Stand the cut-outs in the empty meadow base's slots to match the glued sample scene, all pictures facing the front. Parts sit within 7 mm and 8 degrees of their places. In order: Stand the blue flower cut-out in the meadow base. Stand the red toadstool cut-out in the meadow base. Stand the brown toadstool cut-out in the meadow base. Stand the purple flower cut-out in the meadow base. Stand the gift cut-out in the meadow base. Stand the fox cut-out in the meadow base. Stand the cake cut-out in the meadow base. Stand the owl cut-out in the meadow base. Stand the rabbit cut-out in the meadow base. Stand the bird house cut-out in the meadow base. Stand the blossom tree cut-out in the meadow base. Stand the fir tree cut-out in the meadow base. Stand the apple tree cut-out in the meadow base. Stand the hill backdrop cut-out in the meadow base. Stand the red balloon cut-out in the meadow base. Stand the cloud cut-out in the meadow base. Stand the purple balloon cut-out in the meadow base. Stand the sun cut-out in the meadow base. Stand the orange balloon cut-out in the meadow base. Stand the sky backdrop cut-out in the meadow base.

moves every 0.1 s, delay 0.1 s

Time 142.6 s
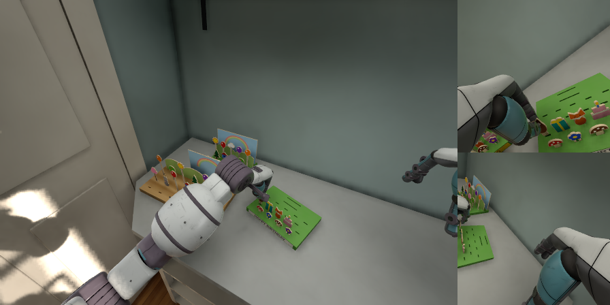C538 R608587325500600500514500599119t521486652i530630654m506630655e665540201 L525647383509599514442517420000t521450652i525432654m509444579e420638290 E507537

hold
hold
hold
L500501500
L500502501
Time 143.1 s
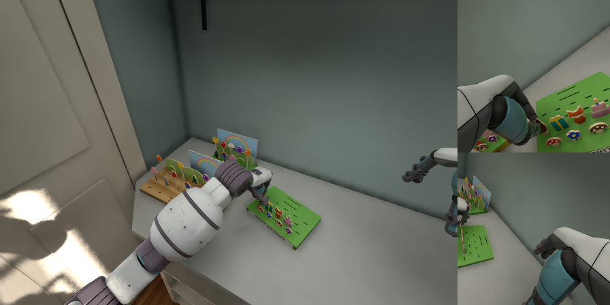C538 R608587325501600500514500599119t521486652i530630654m506630655e665540200 L525649383510598516442518420000t521450652i525432654m509444579e420639288 E507537

L501502501
L502502501
L501503501
L500505501
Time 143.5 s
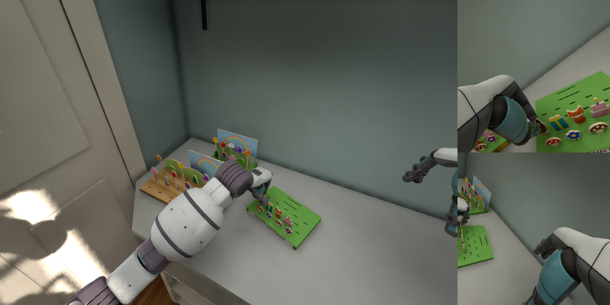C538 R608587325501600500514500599119t521486652i530630654m506630655e665540201 L525649383510598515442518420000t521450652i525432654m509444579e420639288 E507537

L500506500501500500500
L500506500t502490497
L500505500
L500503500
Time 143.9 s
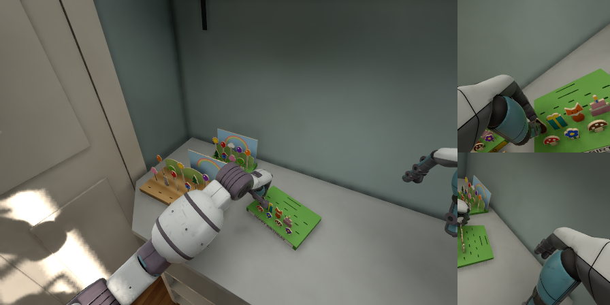C538 R608587325501600500514500599119t521486652i530630654m506630655e665540201 L525652383509598516442519421000t522450652i525432654m509444579e420640287 E507537

L500502500
hold
hold
hold
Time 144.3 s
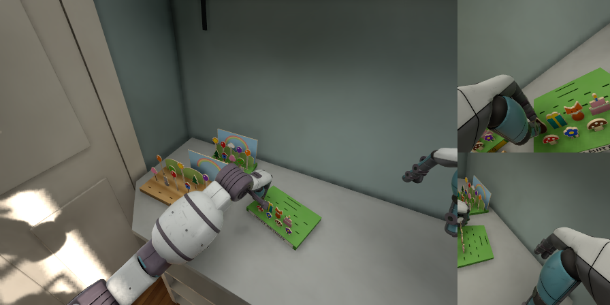C538 R608587325501600500514500599119t521486652i530630654m506630655e665540201 L525652383509598516442519421000t522450653i525432654m509444579e420640287 E507537

Lt501495499i501505499
Lt500501500i500501500
Li500499500
hold
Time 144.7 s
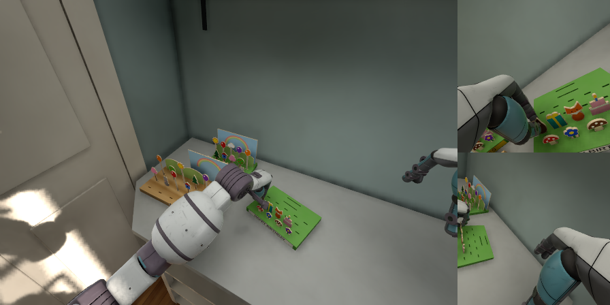C538 R608587325501600500514500599119t521486652i530630654m506630655e665540201 L525652383510598516442519421000t522451653i525431655m509444579e420640287 E507537

Lt500501500i500499500
Li500499500
Lt500503500i499497500
hold
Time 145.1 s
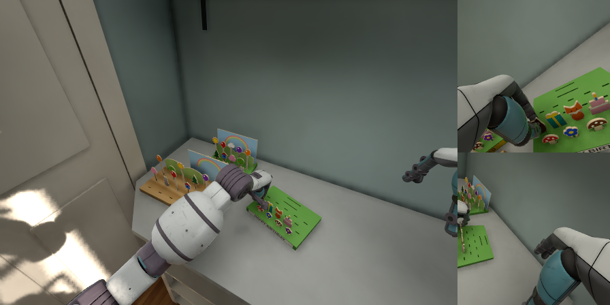C538 R608587325501600500514500599119t521486652i530630654m506630655e665540200 L525653383509598516442519421000t521452653i525430654m509444579e420640286 E507537

Lt500503500m500500502
Lt500503500m500499505
Lt500503500i500499500m500501505
Li500499500m500501509
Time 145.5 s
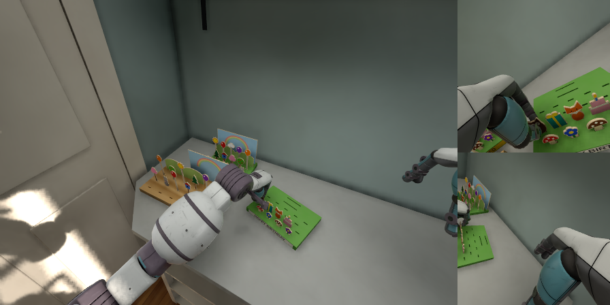C538 R608587325501600500514500599119t521486652i530630654m506630655e665540201 L525653383509598516442519421000t521456653i524427654m509444581e420640286 E507537

Lm500500505
Li500499500m500498505
L500496500t501501500m500500503
L500490500m500501504
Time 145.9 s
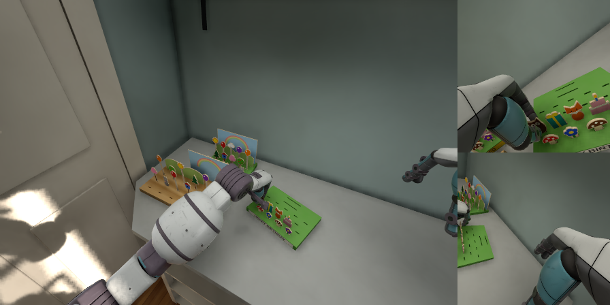C538 R608587325501600500514500599119t521486652i530630654m506630655e665540201 L525653383509598516442519421002t521457653i524426654m509444588e420640286 E507537

L499480500
L498471501
L494463502498498501500
L487457504496497502500
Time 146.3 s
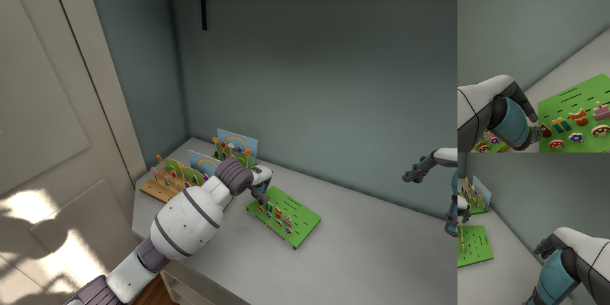C538 R608587325501600500514500599119t521486652i530630654m506630655e665540201 L525645384510598517442519421003t522458653i524426654m509445592e420638289 E507537

L476455508494497504500
L464460511492496505500
L454470514491496506500
L448481515490496507500e479476520
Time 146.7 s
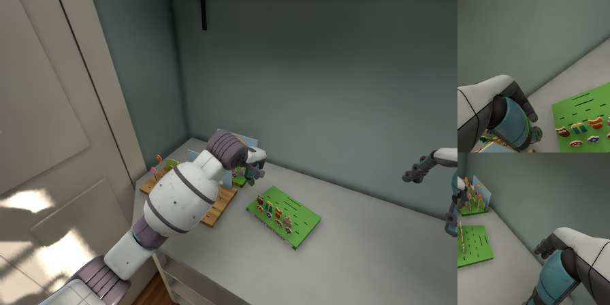C538 R608587325500600500514500599119t521486652i530630654m506630655e665540201 L515627386505599510446511417003t522458653i524426654m509445592e419631298 E507537

L446488516490496506500e476478516
L445494516491496505500
L444498516493496504500
L444499515496496502500
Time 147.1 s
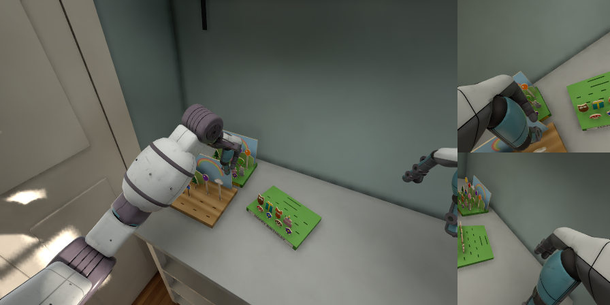C538 R608587325500600500514500599119t521486652i530630654m506630655e665540200 L493622392496600496450495413003t522458653i524426654m509445592e409622304 E507537

L444500514499496500500
L443500513503496498500
L443499513506496497500
L443500512509496496500
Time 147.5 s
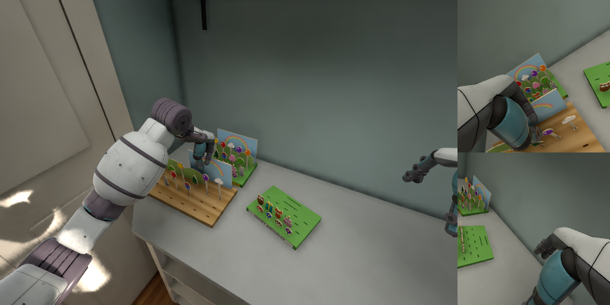C538 R608587325500600500514500599119t521486652i530630654m506630655e665540200 L469621398496600494455493411003t522458653i524426654m509445592e396620301 E507537

L443502512510496496500
L443504512510496496500
L445509512510496496500
L448518512509496497500
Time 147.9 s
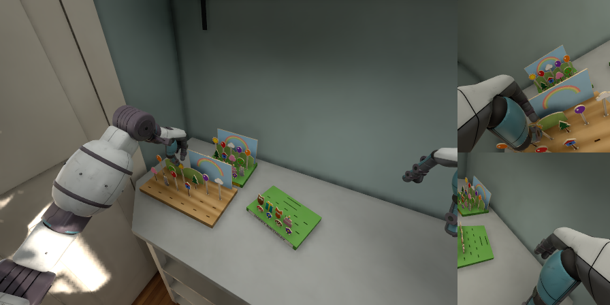C538 R608587325500600500514500599119t521486652i530630654m506630655e665541200 L446621404503600507460508408003t522458653i524426654m509445592e382621290 E507537

L457528509506496498500
L470534507503497499500
L484534504501497500500
L493528502
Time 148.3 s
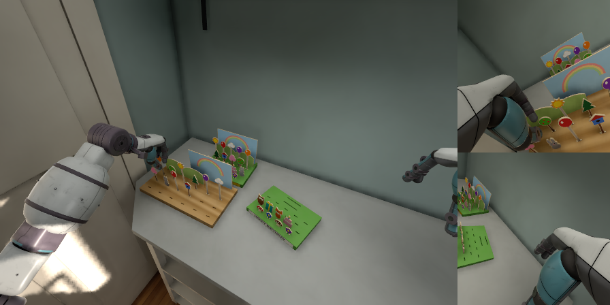C538 R608587325500600500514500599119t521486652i530630654m506630655e665540201 L428631408506599516465517408003t522458653i524426654m509445592e374624278 E507537

L498519500
L500508500
hold
hold
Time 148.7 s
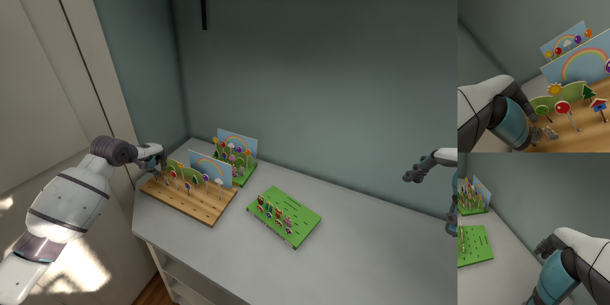C538 R608587325500600500514500599119t521486652i530630654m506630655e665540200 L426640409505598517467517407003t522458653i524426654m509445592e375626275 E507537

hold
L503507499
L505515499
L505524498
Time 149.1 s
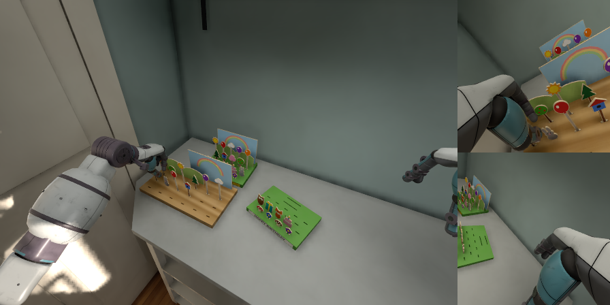C538 R608587325501600500514500599119t521486652i530630654m506630655e665540201 L427641409505598517467517407003t522458653i524426654m509445592e375626275 E507537

L504526499
L502524499
L500518500
L500510500
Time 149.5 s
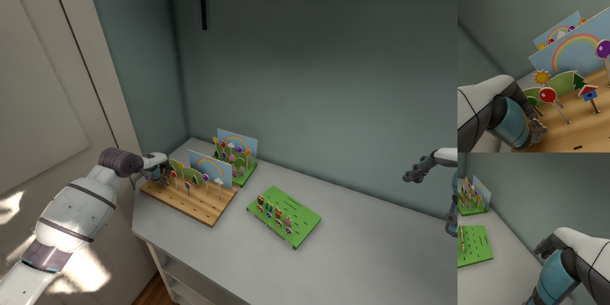C538 R608587325501600500514500599119t521486652i530630654m506630655e665540200 L428651408505599516467517407003t522458653i524426654m509445592e377629272 E507537

L500503500
hold
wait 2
Lt500496501i500503501
hold
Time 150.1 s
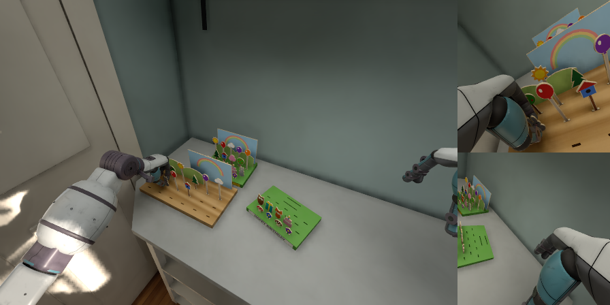C538 R608587325501600500514500599119t521486652i530630654m506630655e665540201 L428653408505598517467517407003t522458653i524426654m509445592e377630272 E507537

Lt499496500i500504500
Lt500494500i501506500
Lt500494500i501506500
Lt500495500i501506500
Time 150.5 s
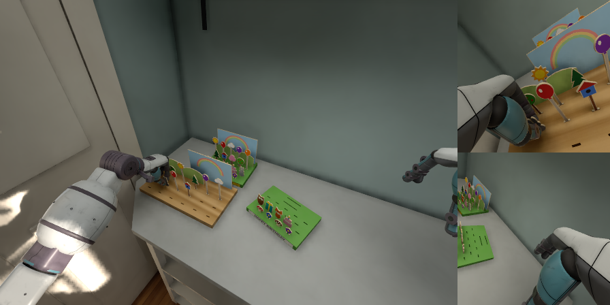C538 R608587325501600500514500599119t521486652i530630654m506630655e665540201 L428653408505598517467517407000t522453654i524430656m509445592e377630272 E507537

Lt500498498i501504498
Lt500493497i501508497m500500498
Lt501488495i502512495m500501496
L500499500t501486495i501510495
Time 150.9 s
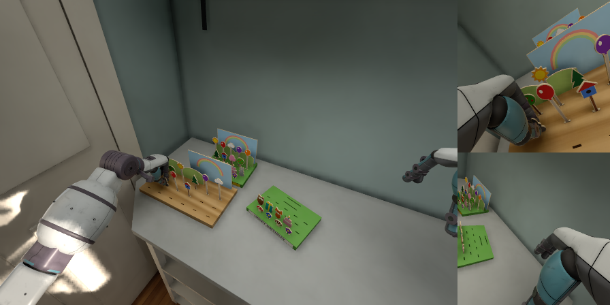C538 R608587325501600500514500599119t521486652i530630654m506630655e665540200 L428653408505598517467517407000t521453653i525435655m509445591e377630272 E507537

L500492499m500500496
L500483499501500499500i502508496m500500496
L500473500t502488496i502511496m500500496
L501466500500501500500
